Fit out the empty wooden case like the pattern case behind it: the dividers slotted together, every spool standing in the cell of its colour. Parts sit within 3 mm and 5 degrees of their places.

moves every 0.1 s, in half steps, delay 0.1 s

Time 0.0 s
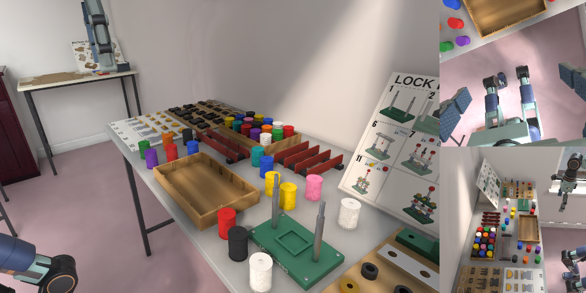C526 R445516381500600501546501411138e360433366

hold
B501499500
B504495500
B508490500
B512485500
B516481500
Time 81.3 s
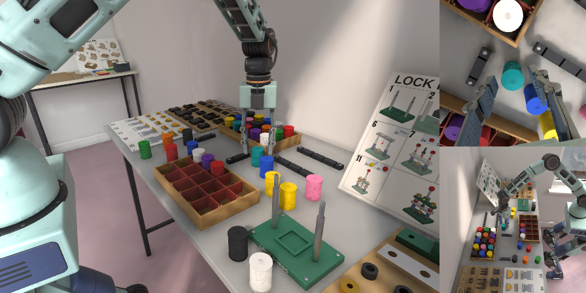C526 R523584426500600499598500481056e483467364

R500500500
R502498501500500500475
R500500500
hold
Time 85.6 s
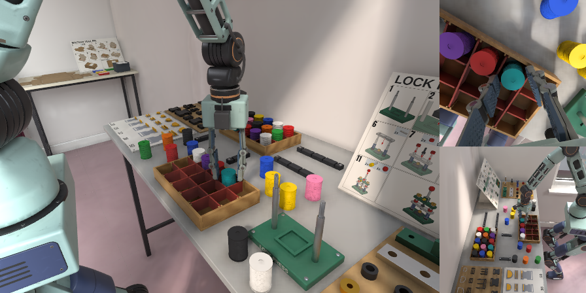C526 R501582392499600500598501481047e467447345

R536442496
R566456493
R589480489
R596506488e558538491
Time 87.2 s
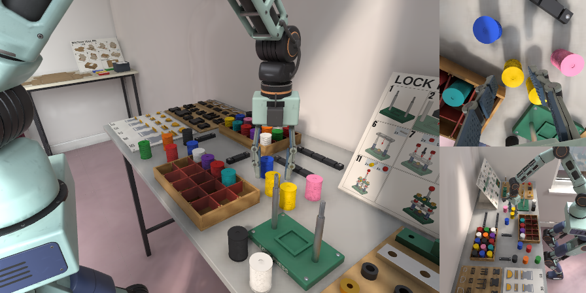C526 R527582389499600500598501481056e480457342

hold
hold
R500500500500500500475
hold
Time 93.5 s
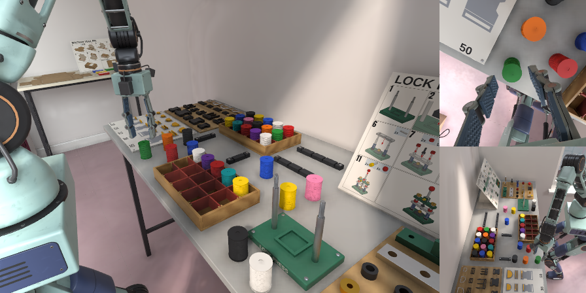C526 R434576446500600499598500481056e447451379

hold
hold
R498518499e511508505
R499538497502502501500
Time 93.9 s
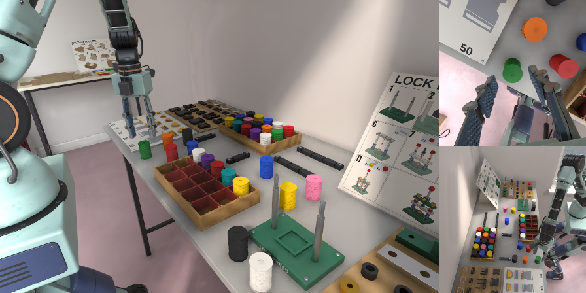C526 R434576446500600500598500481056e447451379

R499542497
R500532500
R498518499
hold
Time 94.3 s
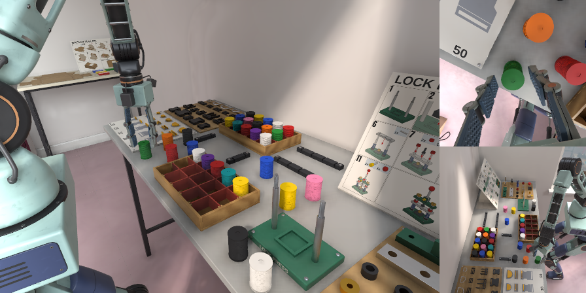C526 R434584446499600500598501480056e449454383

hold
R502500501500500500475
hold
hold
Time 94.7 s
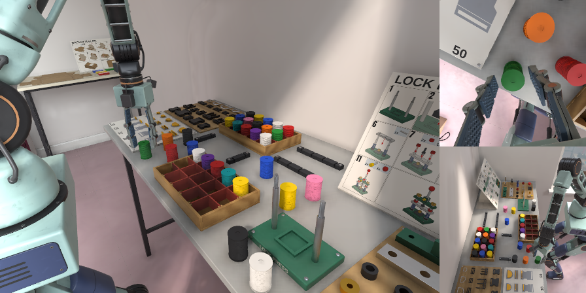C526 R434584446499600500598501480054e449454383

hold
hold
hold
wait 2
R500484500
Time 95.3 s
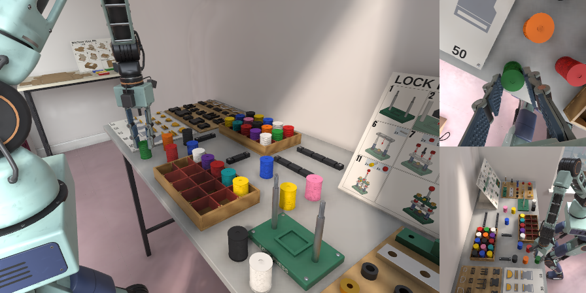C526 R434584446499600500598501480036e449454383

R501466498
R511442492
R522430482
R542434465
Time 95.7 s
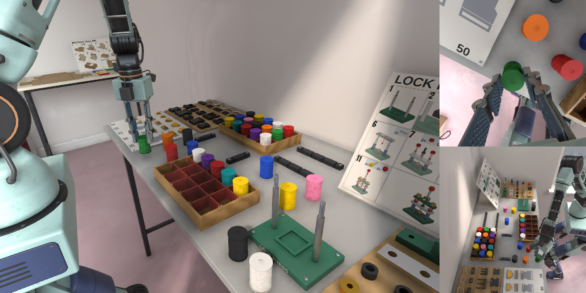C526 R435577445500600501598500480036e448451379

R558450451
R569470443
R576484440
R579494437
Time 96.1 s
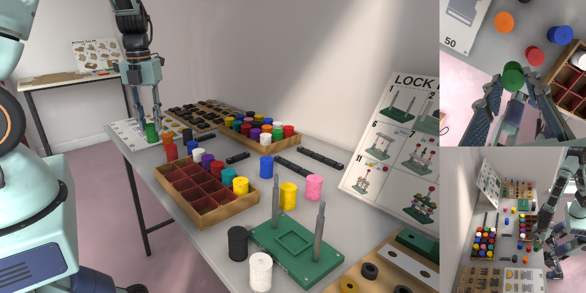C526 R446566435499600501598501480036e448444365

R576500438498498499500
R570506441
R565510448498500499500
R546512463
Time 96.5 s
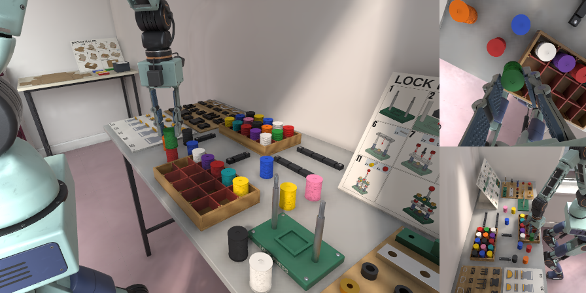C526 R463566422499600501598501481036e449441355

R527514478
hold
R503502499
R500500500
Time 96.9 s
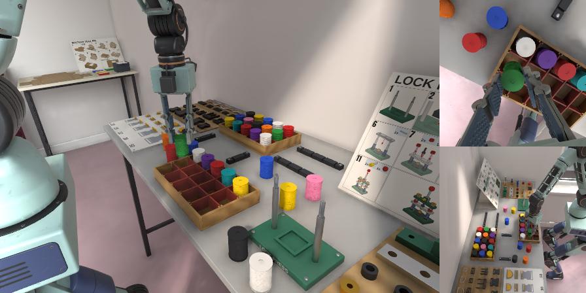C526 R470569417499600500598501480036e451441354

R500500500
R500502500
R500516500
R500536500
R500554500
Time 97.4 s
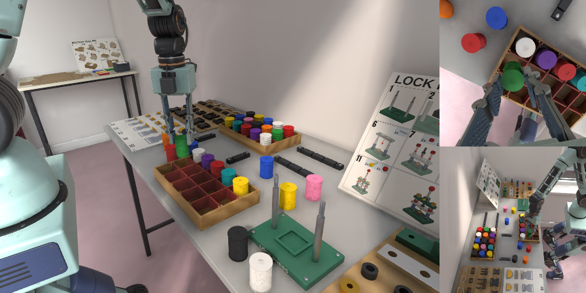C526 R470570417499600500598500480036e452441354

R497562501
R498550499
R498530499
R500512500
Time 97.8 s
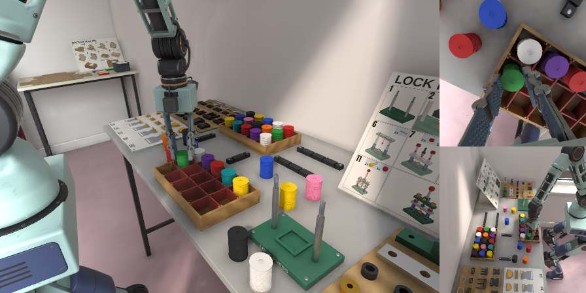C526 R470582417499600500598501480036e457446360

hold
hold
R500502500500500500511
hold
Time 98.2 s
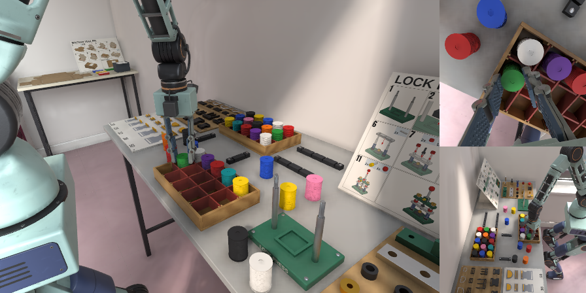C526 R469583417500600500598500480036e458447361

hold
hold
R500490500
R502474501e493490483
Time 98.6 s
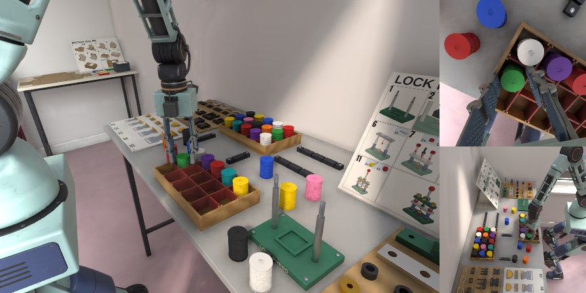C526 R469583417499600500598500480047e458447361

R500460504500500500509e489486478
R496456512e484484483
R486464531e487492500
R474476561e496506525
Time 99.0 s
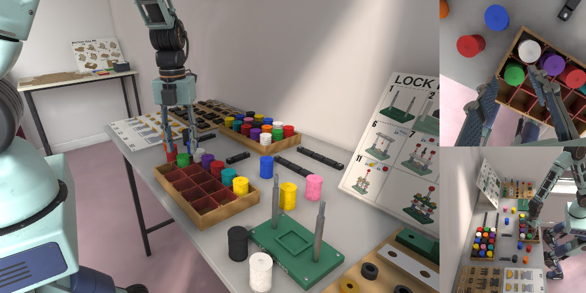C526 R469575418500600500598500480056e455444358

R463488582e503518547
R460496592e505526556
R458500595e504532563
R458502595e501534564
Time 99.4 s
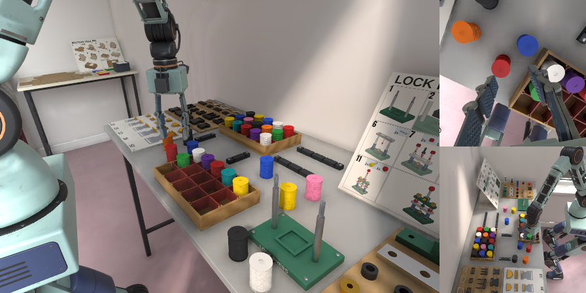C526 R461572436499600499598500480056e455447366

R460504592e499536564
R463508587e496538561
R470512568e495534549
R480518544e498524535
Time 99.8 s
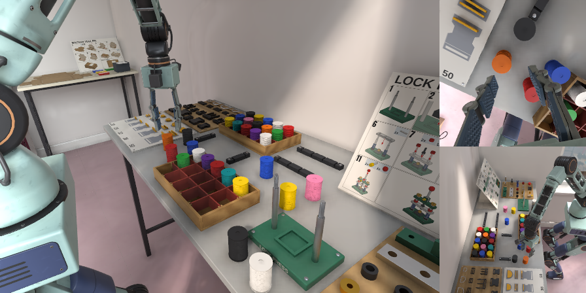C526 R453574455499600499598501480056e455456380

R490516520e500512518
Re500504504
hold
hold
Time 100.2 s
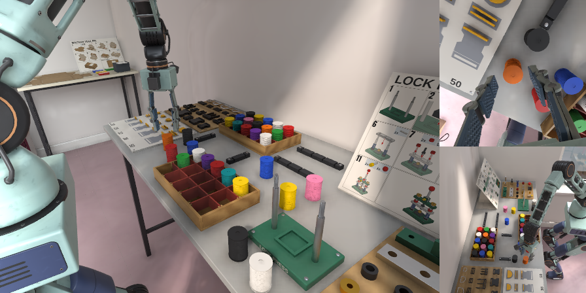C526 R451576459499600499598501480056e455459386

hold
R499520497
R497538496501500498500
R497540496
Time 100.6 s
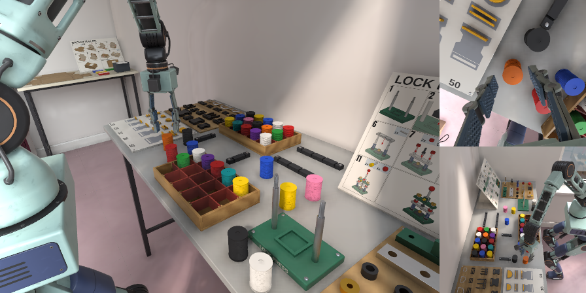C526 R451579459499600500598501480056e455460386

R498530499
R500518500
hold
hold
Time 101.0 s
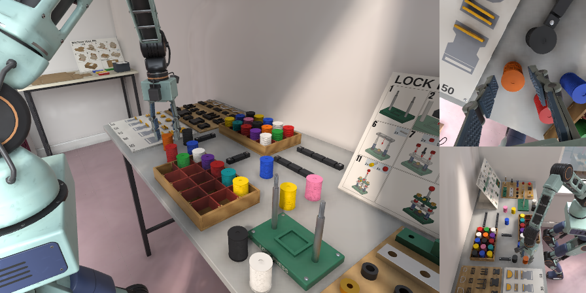C526 R450584459500600500598500480056e455462388

R500500500500500500475
hold
hold
hold
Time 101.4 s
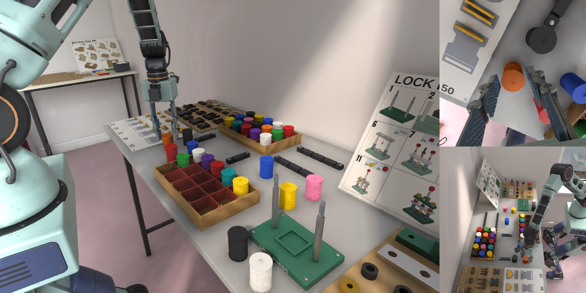C526 R450584459500600500598500480041e455462389

hold
hold
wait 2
R501484498
R502466496
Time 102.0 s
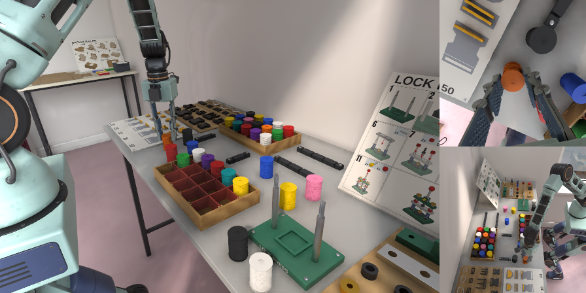C526 R450584459500600500598500480035e455462389

R507442486
R515432470
R527436447
R536450429
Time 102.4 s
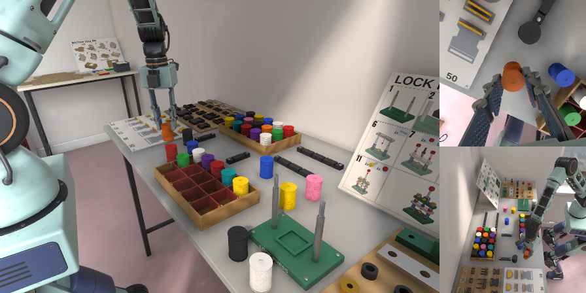C526 R453572454500600501598500480035e454456382

R542468418
R544482413
R546492409
R544498408e498474438
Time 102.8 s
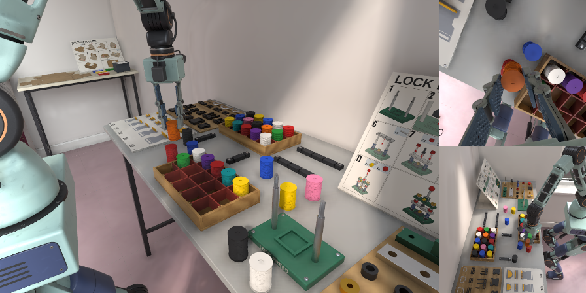C526 R462566436500600501598500480035e453446366

R544500408
R544502413
R543506416
R538508425497500501500
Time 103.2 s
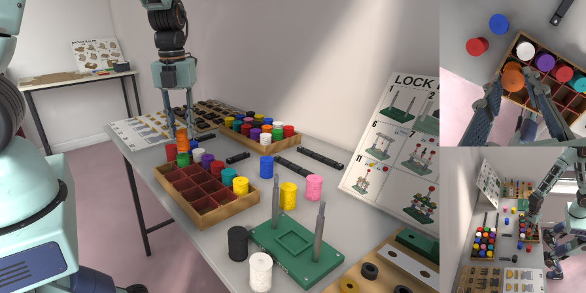C526 R471566417500600501598500480035e451441353

R528512445
R515512467
R505508485
hold
